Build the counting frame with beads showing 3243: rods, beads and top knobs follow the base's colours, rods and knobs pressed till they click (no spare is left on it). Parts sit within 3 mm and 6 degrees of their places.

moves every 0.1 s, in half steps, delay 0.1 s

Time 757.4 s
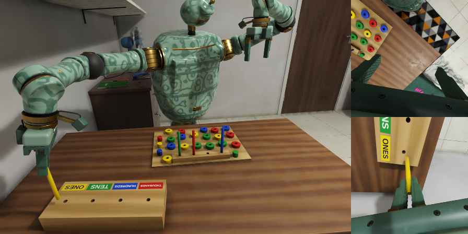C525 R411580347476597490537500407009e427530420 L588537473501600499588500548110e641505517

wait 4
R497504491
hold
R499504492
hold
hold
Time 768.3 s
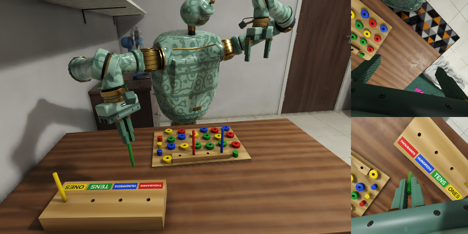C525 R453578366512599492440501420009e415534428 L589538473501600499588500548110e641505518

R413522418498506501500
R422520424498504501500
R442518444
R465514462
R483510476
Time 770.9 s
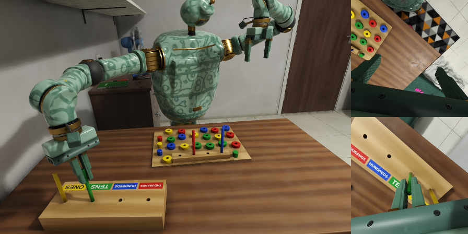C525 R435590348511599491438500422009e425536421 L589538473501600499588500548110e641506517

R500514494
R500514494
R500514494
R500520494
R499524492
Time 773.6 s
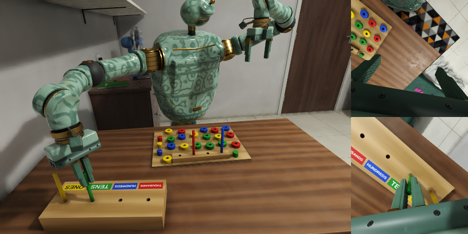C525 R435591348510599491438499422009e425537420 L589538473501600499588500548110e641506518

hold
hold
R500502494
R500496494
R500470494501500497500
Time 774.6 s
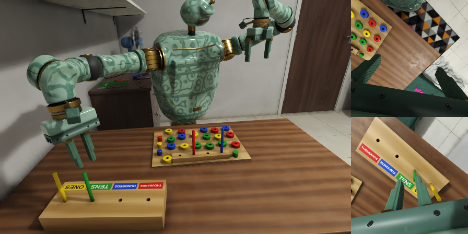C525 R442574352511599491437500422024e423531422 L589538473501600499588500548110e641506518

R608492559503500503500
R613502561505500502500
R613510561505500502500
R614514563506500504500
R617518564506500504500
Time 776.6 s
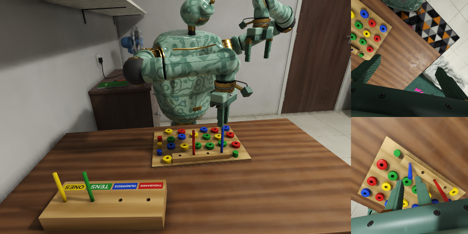C525 R538584406500600500438500422024e469535407 L589538473501600499588500548110e641506518

R502514493
R504524492
R504536492
R504544494
R503544497
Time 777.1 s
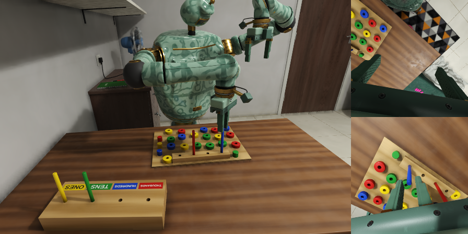C525 R538592405500600500438500422024e469539407 L589538473501600499588500548110e641506518

R503536497
R503524497
R503514497500500500476
hold
hold
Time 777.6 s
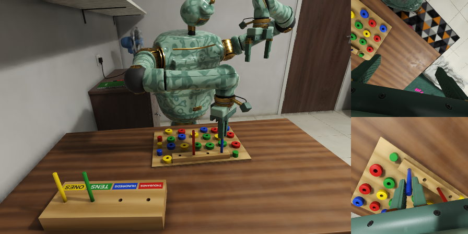C525 R538596405500600500438500422009e469542407 L589538473501600499588500548110e641506518

hold
R503498497
R503476497
R501450497
R495430493
R484424485
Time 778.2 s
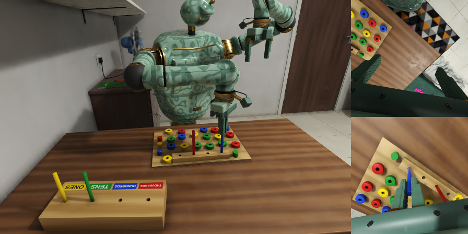C525 R537588405500600500438500422009e468536407 L589538473501600499588500548110e641506518

R452438462
R419462440
R400482429
R396494424500500500500
R398502424
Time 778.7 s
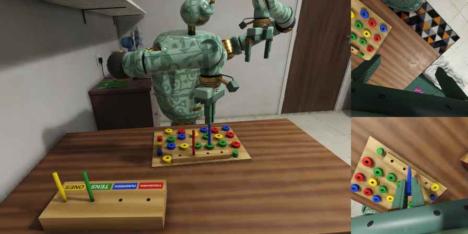C525 R518576393500600500437500422009e450529410 L589538473501600499588500548110e641506518

R398504424
R396508423
R396512423
R396514423
R396514423498500501500
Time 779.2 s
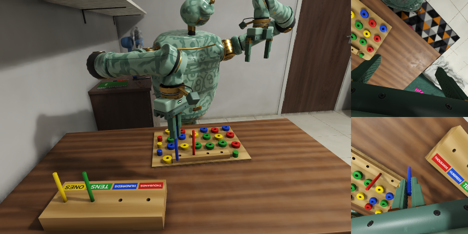C525 R489577373500600501438501422009e435529415 L589538473501600499588500548110e641506518

R396516424
R398518424
R403520424
R414520431
R436516446
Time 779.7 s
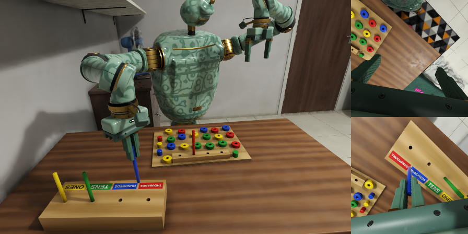C525 R460581355500600501438501422009e434531416 L589538473501600499588500548110e641506518

R461510463
R481506477
hold
R499504492
hold
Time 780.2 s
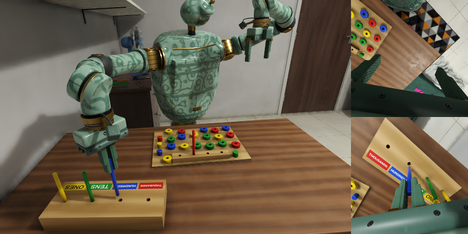C525 R452583350499600500438500422009e436531415 L589538473501600499588500548110e641506518

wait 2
R503502490
R506504487
R509504484
R509504484
R508508487
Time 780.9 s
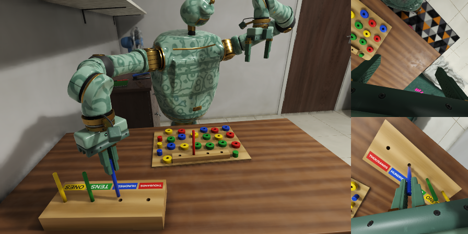C525 R453583348500600500438500422009e438532413 L589538473501600499588500548110e641506518

R503512490
R501514491
R499514492
R499514492
R499514492
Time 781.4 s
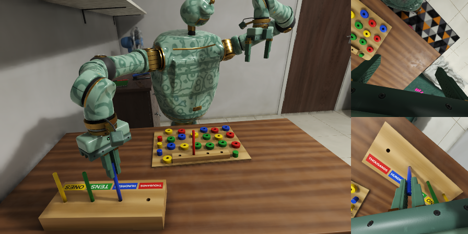C525 R454585348499600500438500422009e438533413 L589538473501600499588500548110e641506518

R499514492
R501514491
R501514491
R501514491
R500514494
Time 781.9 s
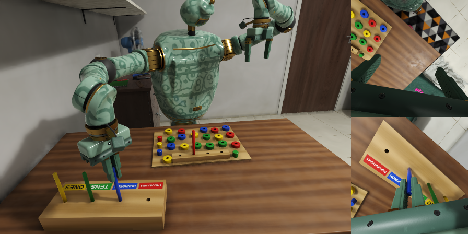C525 R454589348499600500438499422009e438534413 L589538473501600499588500548110e641506518

R502514493
R501514491
R501514491
R499514492
R499514492
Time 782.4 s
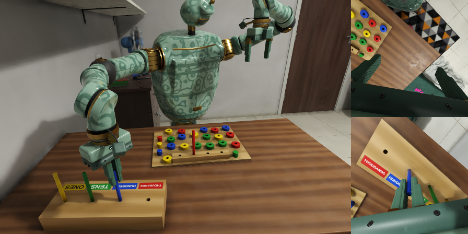C525 R454592348499600500438500422009e438536413 L589538473501600499588500548110e641506518

R499514492
R501516491
R501518491500500500500
R501522491
R499528492
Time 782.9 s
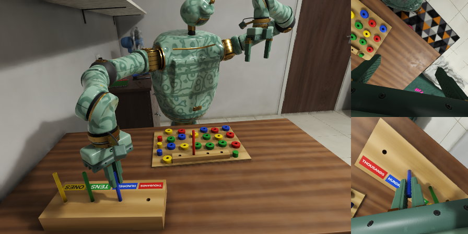C525 R454593348499600499438499422009e439536413 L589538473501600499588500548110e641506518

R499530492501500497500
R500506489500500500500 L502504493
R500506489502500499500
hold
hold
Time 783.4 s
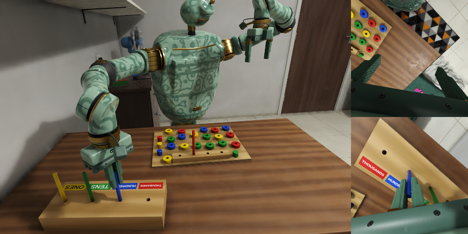C525 R454593348499600500437499422009e438536413 L589539473501600499588500548110e641506518

hold
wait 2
R499504492
R501502491501500497500
R501500491
R501498491
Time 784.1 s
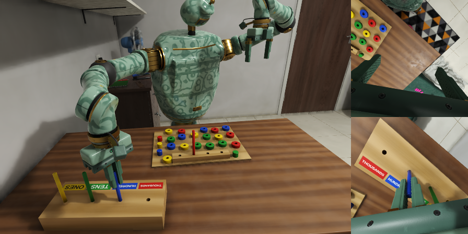C525 R454593348499600500437499422009e438536413 L589538473501600499588500548110e642506518

R501496491
R501494491
R500502494 L504504499
hold
hold
hold
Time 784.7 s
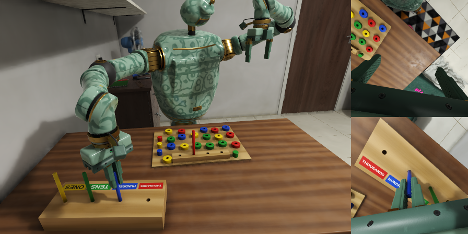C525 R454593348500600499437499422009e438536413 L590539473501600499588500548110e642506518

hold
hold
R500502494504500499515
R500498494
R501480491
R501456491
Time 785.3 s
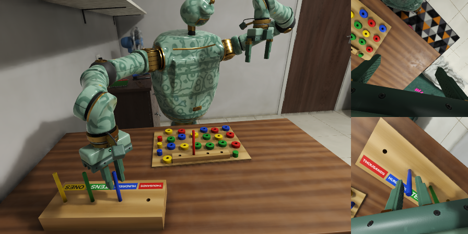C525 R454591348500600501437501422024e439535413 L589539473501600499588500548110e642506518

R505432496
R512424504
R536440530
R561464557
R578486574499500496500
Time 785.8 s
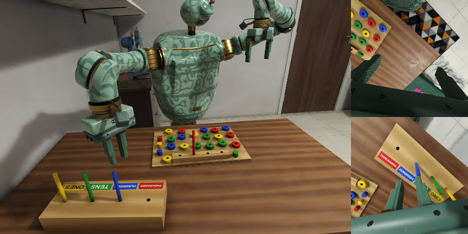C525 R464574357501600500437500422024e434528416 L589539473501600499588500548110e642506518

R584500580498498494500
R587510582498500494500
R588516581497500492500
R587522582497500492500
R587524583497500492500
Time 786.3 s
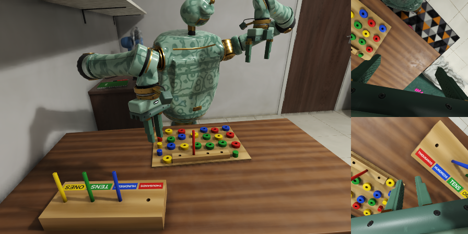C525 R485577378506600496438500422024e427531419 L589539473501600499588500548110e642506518

R588524581497500492500
R588526579497500492500
R583526577498500494500
R571524568499500496500
R554520551
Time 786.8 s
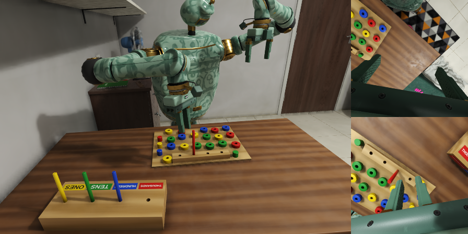C525 R508583400510599492438500422024e434535415 L590539473501600499588500548110e642506518

R536514530e504492499
R519508512
hold
hold
R503502497
R504506499
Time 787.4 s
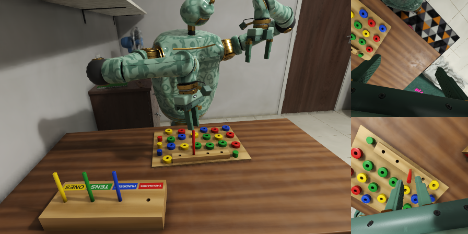C525 R511584403511599492438501422024e437535414 L589539473501600499588500548110e642506518

R504528501
R506550500
R506554498
R503544497
R501530497
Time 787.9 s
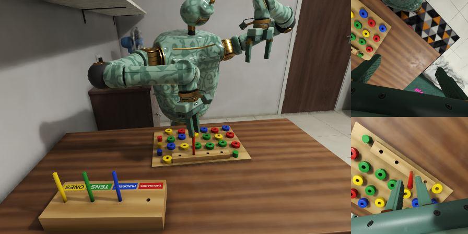C525 R512593403511599492438501422024e437539414 L590539473501600499588500548110e642506518

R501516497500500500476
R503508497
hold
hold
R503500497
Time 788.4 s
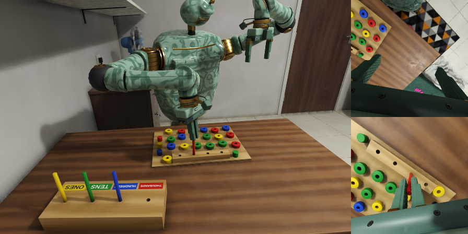C525 R512595403511599492438500422009e437540414 L589539473501600499588500548110e642506518

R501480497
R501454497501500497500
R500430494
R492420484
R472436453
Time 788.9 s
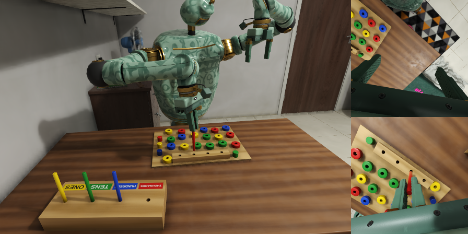C525 R511581402512599492438501422010e436534414 L590539473501600499588500548110e642506518

R451460422
R438484403
R436500398
R435508396
R434514394
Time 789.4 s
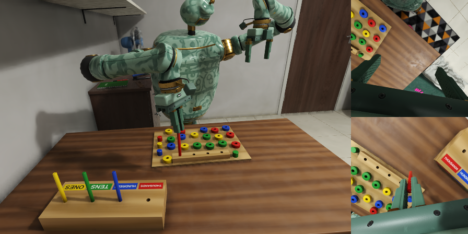C525 R494576379512599493438502422009e431532417 L590539473501600499588500548110e642506518

R434520394
R434524394
R439526401
R447526413
R461520433498500501500
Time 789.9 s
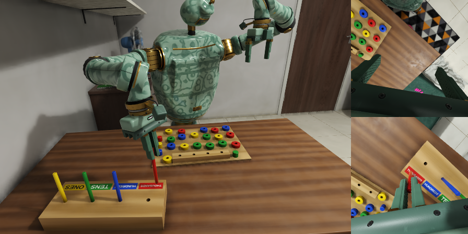C525 R476581354512599493438502422009e436533415 L589539473501600499588500548110e642506518

R477514455
R490510472
R496506484
hold
hold
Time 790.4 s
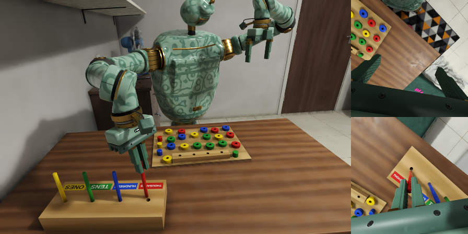C525 R473583348511599492438501422009e439534413 L589539473501600499588500548110e642506518

R502504493
R504504488
R507504485
R508504482
R505506485
R502510489
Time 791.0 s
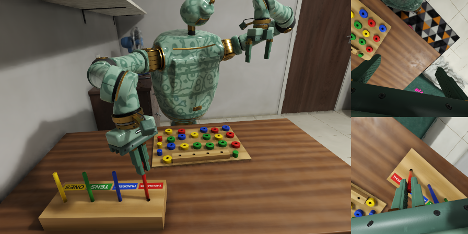C525 R474583346511599493438501422009e442534412 L590539473501600499588500548110e642506518

R501512491
R501518491
R501522491500500500500
R501528491
R500532489
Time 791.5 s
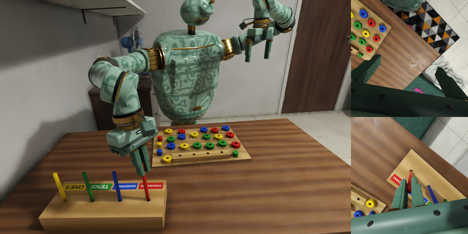C525 R474583346511599492438501422009e442534412 L590539474501600499588500548110e642506518

R500506489 L502504493
hold
hold
hold
hold
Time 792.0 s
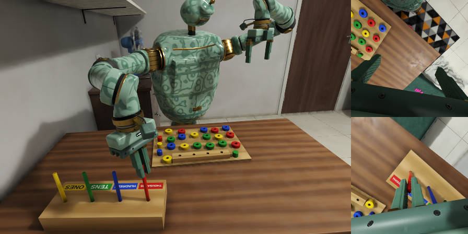C525 R474584346511599492438501422009e442534412 L590539473501600499588500548110e642506518

R502504493
hold
R502500493
R502496493
hold
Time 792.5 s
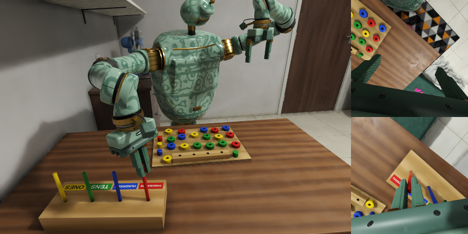C525 R474583346511599492438501422009e442534412 L590539473501600499588500548110e642506518

hold
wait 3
R499504492
hold
hold
hold
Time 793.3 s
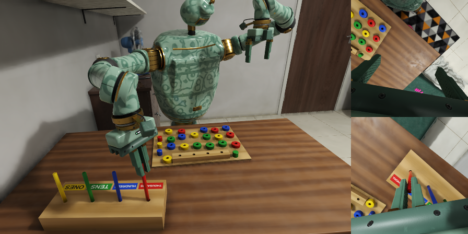C525 R474583346511599492438501422009e442534412 L590539473501600499588500548110e642506518

hold
R502502493
R497500499
R492500503
R492500503
R496500499
hold
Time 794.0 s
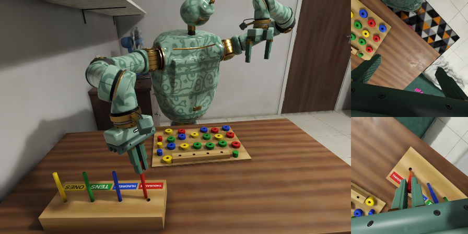C525 R472582348511599492438501422009e439534413 L590539473501600499588500548110e642506518

hold
hold
R501504491
R506504487
R510504486
R510506486
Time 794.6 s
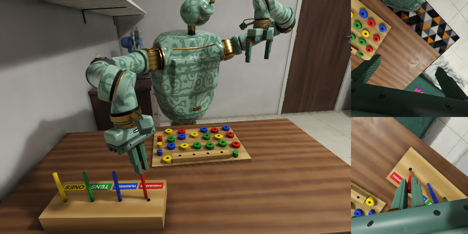C525 R473583347511599492438501422009e440534413 L590539473501600499588500548110e642506518

R506508487
R503512490
R501514491
R501518491
R501524491
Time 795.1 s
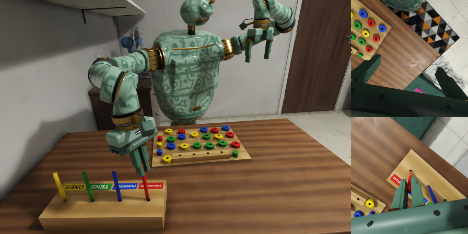C525 R474583346511599492438501422009e441534412 L590539474501600499588500548110e642506518

R501528491 L502502493
R501534491
R500506489 L502504493
hold
hold
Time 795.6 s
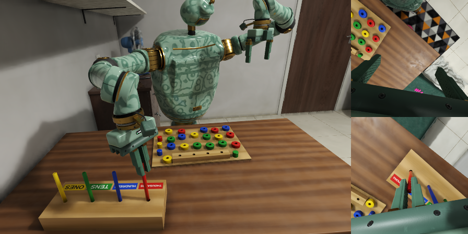C525 R474584346511599493438501422009e442534412 L590540473501600499588500548110e642507519

R501502496
hold
hold
R502502493
R500500494
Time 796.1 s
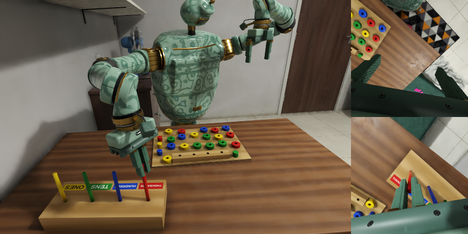C525 R474583346511599492438501422009e441534412 L590539473501600499588500548110e642506519

R500498494
hold
hold
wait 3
R497502497
R492500503
